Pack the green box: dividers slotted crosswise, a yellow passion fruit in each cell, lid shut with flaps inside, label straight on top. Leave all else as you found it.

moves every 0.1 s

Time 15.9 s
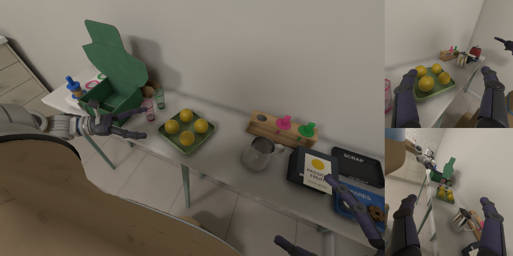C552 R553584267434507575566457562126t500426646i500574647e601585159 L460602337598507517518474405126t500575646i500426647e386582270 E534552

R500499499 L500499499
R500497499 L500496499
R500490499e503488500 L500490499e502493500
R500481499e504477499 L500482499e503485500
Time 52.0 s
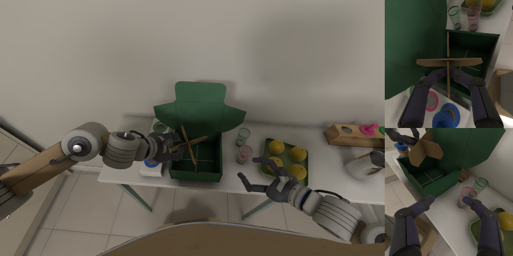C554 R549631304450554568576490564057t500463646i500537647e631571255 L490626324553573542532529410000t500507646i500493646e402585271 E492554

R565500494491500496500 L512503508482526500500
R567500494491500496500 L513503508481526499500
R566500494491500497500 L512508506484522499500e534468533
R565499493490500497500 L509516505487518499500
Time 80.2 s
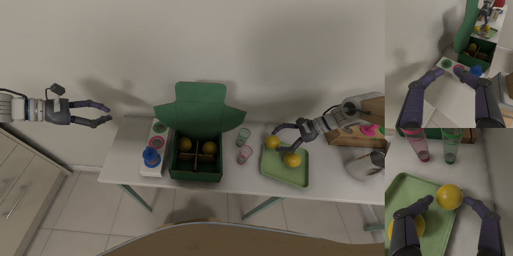C554 R589651343437577507508497600062t500460646i500539647e616560292 L430601339574554539546501411018t500518646i500483647e371564257 E492554

hold
hold
hold
hold
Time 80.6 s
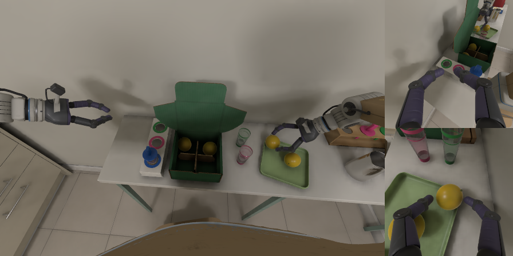C554 R589651343437577507508497600062t500460646i500539647e616560292 L430601339574554539546501411018t500518646i500483647e371564257 E492554

hold
hold
hold
hold
R499499498t500512500i500488500
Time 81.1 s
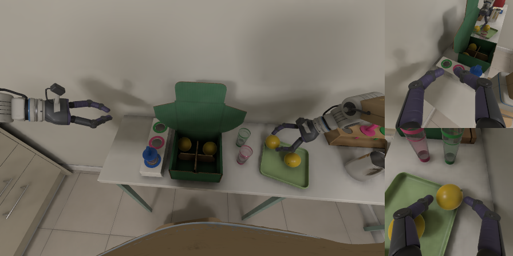C554 R589651343437577507508497600062t500461646i500539647e616560292 L430601339574554539546501411018t500518646i500483647e371564257 E492554

hold
R498499499t500512500i500488500
R498499499t500501499i500497499
Rt500504498i500491497
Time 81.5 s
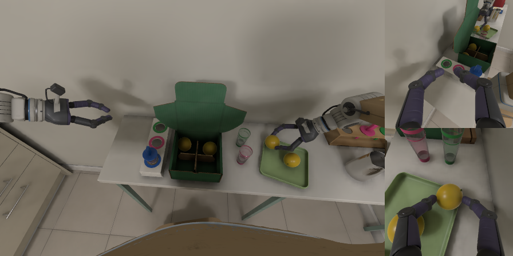C554 R589651343437577507508497600049t500467646i500534647e616560293 L430601339574554539546501411018t500518646i500483647e371564257 E492554

Rt500508497i500485496
R499499498t500510498
Rt500511498i500485497
R500496498
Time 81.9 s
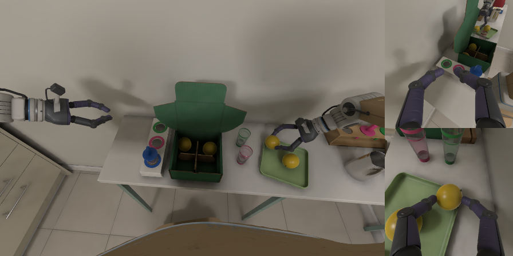C554 R589651343437577507508497600047t500469646i500532646e616560293 L430601339574554539546501411018t500518646i500483647e371564257 E492554

R501490498
R503475498e512481496
R503460497e519471492
R496450494500499500500e521467487
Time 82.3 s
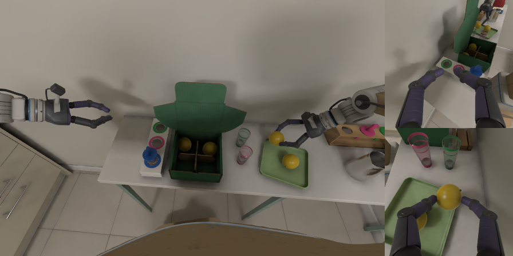C554 R590640342437577507508497600046t500469646i500532646e621553290 L430601338574554539546500411018t500518646i500483647e371564256 E492554

R484447490500498500500
R466457483501496499500
R450471476501495499500
R442485473501495499500
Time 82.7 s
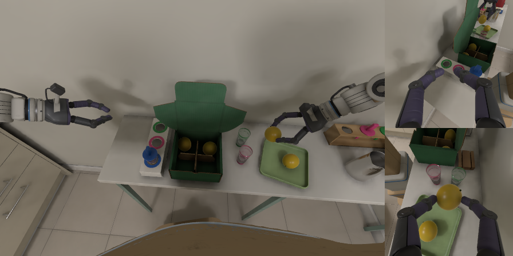C554 R575625335438578505503496600046t500469646i500532646e629544282 L430601339574554539546500411018t500518646i500483647e371564257 E492554

R439493471501494499500
R438496471501494499500e493503510
R438497470501495499500e489503515
R439496470501495499500
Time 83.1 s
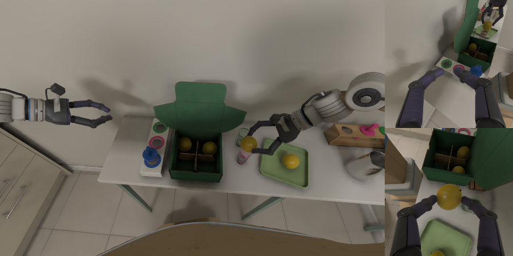C554 R550625324440580502496494600046t500469646i500531646e628545284 L430601339574554539546500411018t500518646i500483647e371564257 E492554

R440496471501495499500
R438497475502494499500
R436497480502491499500
R436497490505481499500e448504542
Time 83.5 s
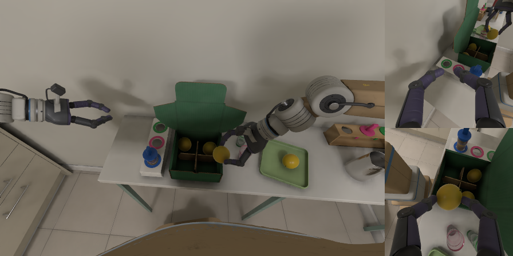C554 R524624315442581497484492598046t500469646i500531646e616549296 L430602339574554539546501411018t500518646i500483647e371564257 E492554

R435496498509471499500e435497544
R438497504511468498500
R445497507510471498500
R460502505507478499500
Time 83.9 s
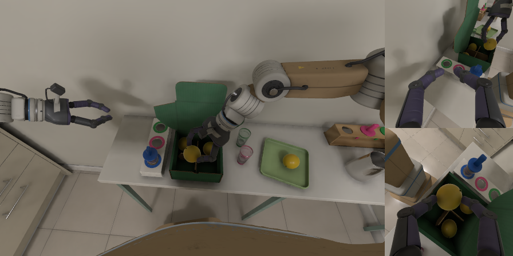C554 R499623317448584485445480581046t500469646i500531646e590547311 L430601338574554539546500411018t500518646i500483647e371564256 E492554

R476507503505487500500
R491506501503494500500
R498502500
hold
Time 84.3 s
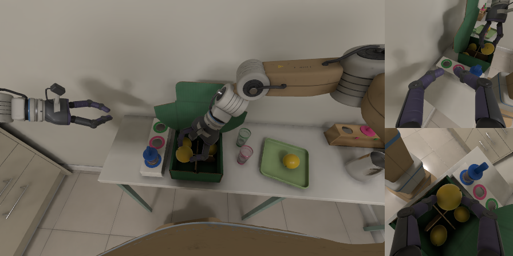C554 R495626317450585483438478575046t500469646i500531646e580547313 L431601338574554539546501411018t500518646i500483647e371564257 E492554

hold
hold
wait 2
R503499499
hold
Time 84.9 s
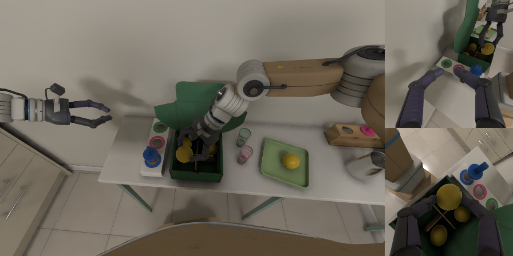C554 R496626317450585483438478575046t500469646i500531646e581548313 L430601338574554539546500411018t500518646i500483647e371564257 E492554

hold
hold
R499513498499500493500
R497527497498500486500
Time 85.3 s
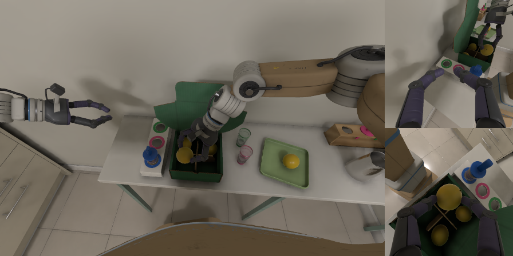C554 R495630317455587482437483576046t500469646i500531646e578548314 L430601338574554539546501411018t500518646i500483647e371564257 E492554

R494534496498500481500
R494531497499500481500
R496526498500500488500
R499521497501500495500
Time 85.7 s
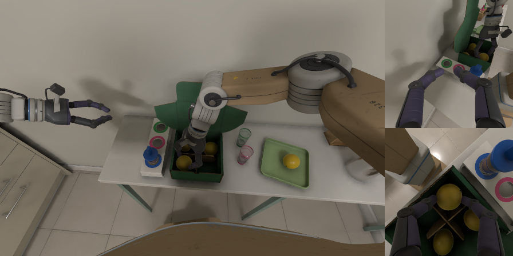C554 R494643316474594480435498576046t500469646i500531646e559551313 L431601338574554539546500411018t500518646i500483647e372564257 E492554

R502520497e488509496
R501518498
R500511499
hold
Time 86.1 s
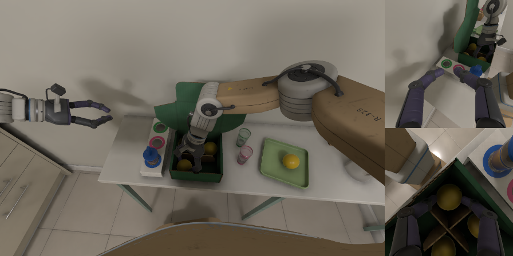C554 R493650316475595480435498576046t500469646i500531646e555555311 L431602338574554539546500411018t500518646i500483647e372564257 E492554

hold
hold
Rt500507498i500489498
R501497499t500503500i500496500
R501496499t500499500i500501500
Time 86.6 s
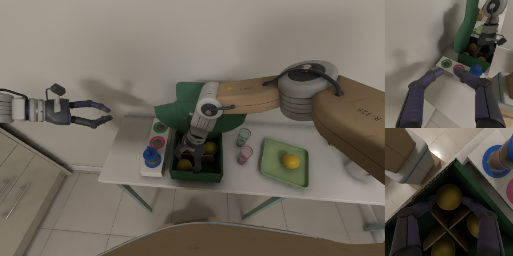C554 R493649316474595481435498576048t500468646i500532646e555555311 L431602338574554539546500411018t500518646i500483647e372564257 E492554

R502493499t500497500i500503500
R504479500500500502500t500496500
R507464501500500505500t500496500i500503500
R517456501500501514500i500502500
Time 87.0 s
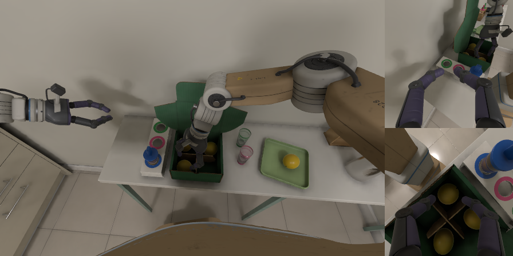C554 R495639317469593481435494576053t500464646i500535646e561551313 L431602338574554539546500411018t500518646i500483647e372564257 E492554

R530455501501502522500
R548470502500505517500e583494491
R562487502499508508500e572494484
R568499501498509502500
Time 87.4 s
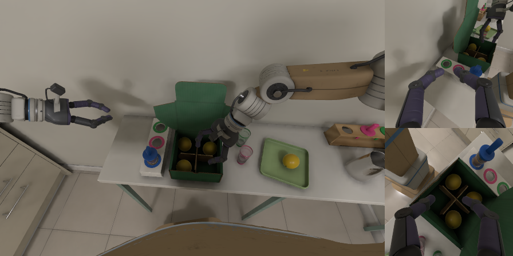C554 R514629318451586486444482581055t500464646i500535646e592547310 L430601338574554539546500411018t500518646i500483647e371564257 E492554

R568502500498509500500
R569502500497509500500
R568501500497508500500
R568501501498508499500
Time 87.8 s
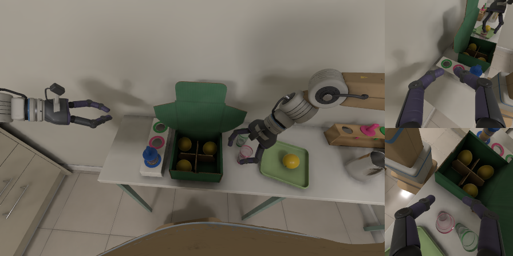C554 R542630318449585489455484588055t500464646i500535646e615546298 L430601339574554539546500411018t500518646i500483647e371564257 E492554

R568502501498509499500e534489468
R568502501498509499500
R566501501498509500500
R567501501498509500500
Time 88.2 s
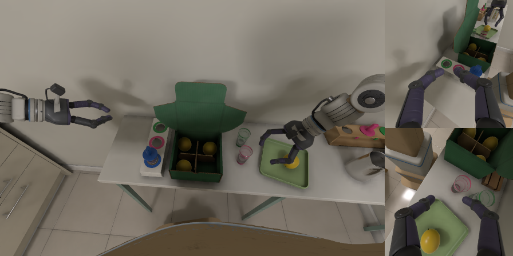C554 R570631319448585494467487593055t500464646i500535646e629542283 L430601339574554539546500411018t500518646i500483647e371564257 E492554

R567501501498509499500
R566501501498508499500
R567502501498509499500
R563503500498509499500
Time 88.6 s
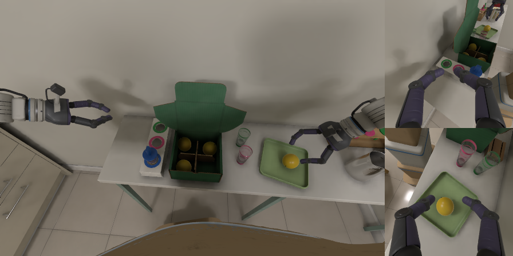C554 R597632320448585498479489597055t500464646i500535646e634541274 L430601339574554539546500411018t500518646i500483647e371564257 E492554

R555506500498508499500
R530513500
R506519500
R495514499500500499500
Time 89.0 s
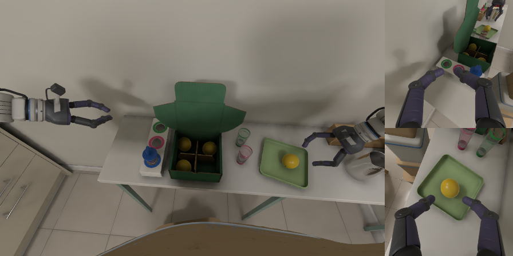C554 R608639320448585499484491598055t500464646i500535646e633544276 L430601339574554539546501411018t500518646i500483647e371564257 E492554

R496505499
hold
hold
hold
R499499499
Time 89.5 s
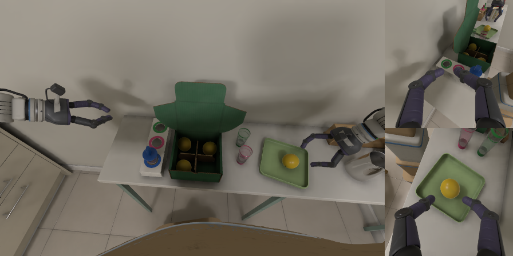C554 R608639321448586499484491598055t500464646i500535646e633544276 L430601339574554539546501411018t500518646i500483647e371564257 E492554

R498500499t500496500i500504500
R494507499
R489514500
R487517500
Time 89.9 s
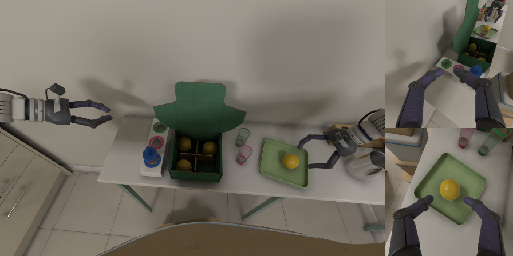C554 R606643321448586499484491598062t500460646i500539646e632546277 L430601339574554539546501411018t500518646i500483647e371564257 E492554

R488516500
R489516499501501499500e496507507
R490513499e496504506
R493507499
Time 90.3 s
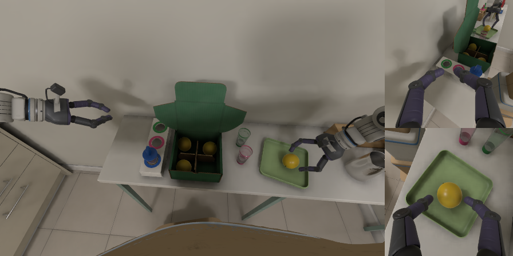C554 R601650321449586500485491598062t500460646i500539646e630549279 L430601339574554539546501411018t500518646i500483647e371564257 E492554

hold
hold
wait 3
R499498499
R498498499
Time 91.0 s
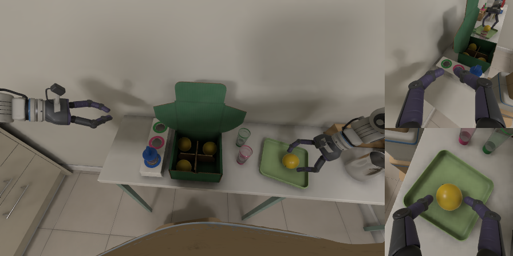C554 R600650321449586500485491598062t500460646i500539646e630549279 L430601339574554539546500411018t500518646i500483647e371564257 E492554

hold
hold
hold
R499499499t500512500i500488500
R499500499
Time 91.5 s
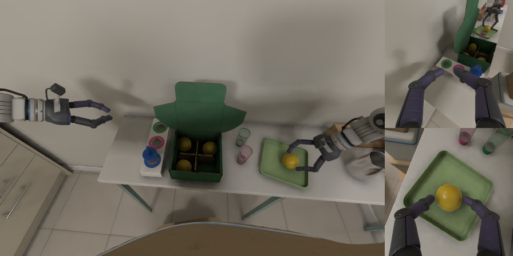C554 R600651321449586500485491598051t500466646i500534646e630549279 L430601339574554539546501411018t500518646i500483647e371564257 E492554

Rt500512500i500488500
Rt500501500i500498500
Rt500504499i500492498
R499500499t500508498i500486497
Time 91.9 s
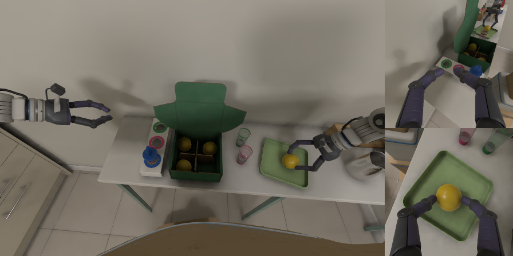C554 R600651321449586500485491598048t500468646i500532646e630549279 L430601339574554539546501411018t500518646i500483647e371564257 E492554

Rt500510497i500485496
Rt500511497i500484496
R500496498
R501490498i500485497
R502474499t500508499i500488498
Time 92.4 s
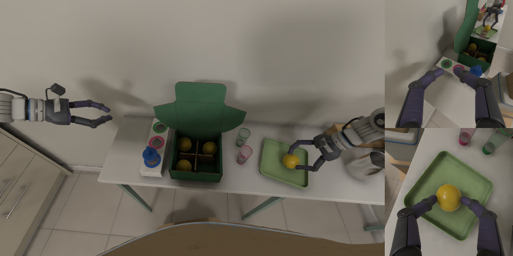C554 R600650321449586500485491598045t500469646i500531646e630548279 L430601339574554539546500411018t500518646i500483647e371564257 E492554

R502460499500498501500t500505499i500492499
R491454496503491501500
R475457493506482500500t500506499i500492499
R456469490510471500500t500506500i500493499
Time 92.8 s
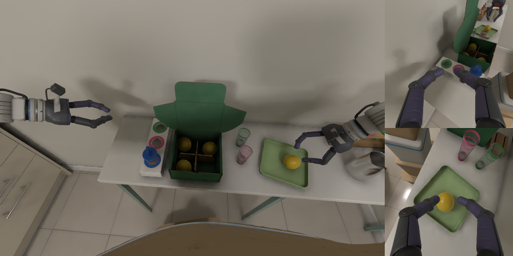C554 R596633320449586498473486595033t500474645i500523645e634541274 L430601339574554539546501411018t500518646i500483647e371564257 E492554

R445481489512464500500t500502501i500500501
R459491492509474500500i500498501
Rt500499501i500502501
hold
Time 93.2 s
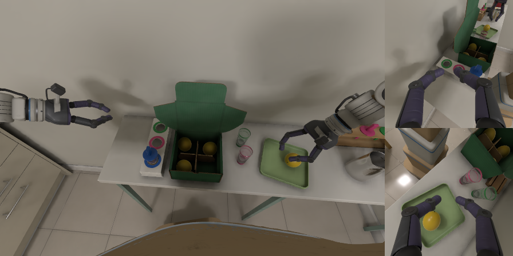C554 R582629317452587491443476578028t500476646i500521646e633540277 L430602339574554539546500411018t500518646i500483647e371564257 E492554

hold
R500499499500500500500
hold
R499498499
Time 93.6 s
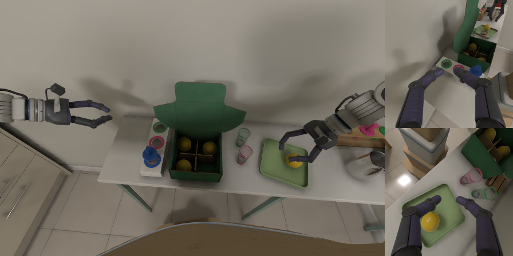C554 R581629317451587491443476578029t500476646i500522646e632540277 L430601339574554539546501411018t500518646i500483647e371564257 E492554

hold
hold
hold
hold
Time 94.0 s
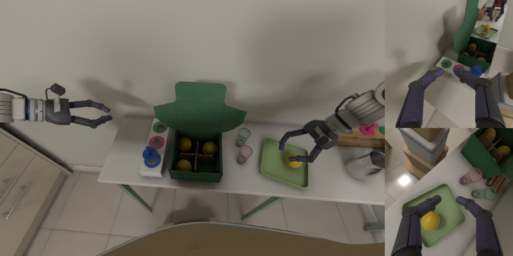C554 R581628317451587491443476578029t500476646i500522646e633540277 L430601339574554539546501411018t500518646i500483647e371564257 E492554

hold
hold
hold
hold
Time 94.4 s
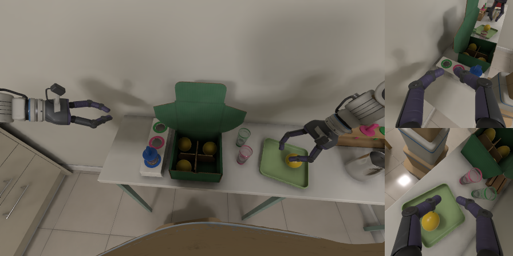C554 R581628317451587491443476578029t500476646i500522646e633540277 L430601339574554539546500411018t500518646i500483647e371564257 E492554

hold
hold
hold
hold
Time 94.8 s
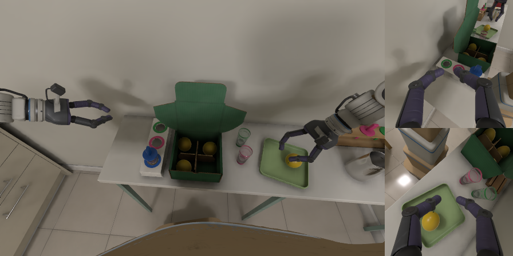C554 R581628317451587491443476578029t500476646i500522646e633540277 L430601339574554539546501411018t500518646i500483647e371564257 E492554

hold
hold
R517501499498511500500t500497500i500503500
R535504500495523501500t500487500i500514500
R549505500493532502500t500487500
